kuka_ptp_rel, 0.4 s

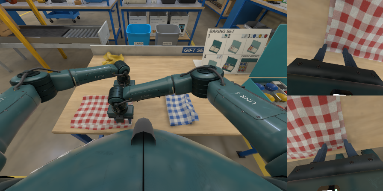R joints 74 -3 -105 86 -105 74 -86, 349 103 23, 0 3 -100, -2 -100 -3, 54. L joints 72 22 -92 75 -104 78 55, 512 103 24, -1 0 -100, 0 100 0, 52. Torso joints 423. Base. Head 0 52. Camera 105 0 545, 62 0 -78, 0 -100 0

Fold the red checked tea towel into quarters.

R: PTP_REL {A1 -0.42, A2 -0.09, A3 -0.34, A4 -0.44, A5 -0.30, A6 -0.40, A7 -0.15}
L: PTP_REL {A1 -0.41, A2 -0.27, A3 -0.18, A4 -0.56, A5 -0.22, A6 -0.46, A7 -0.17}
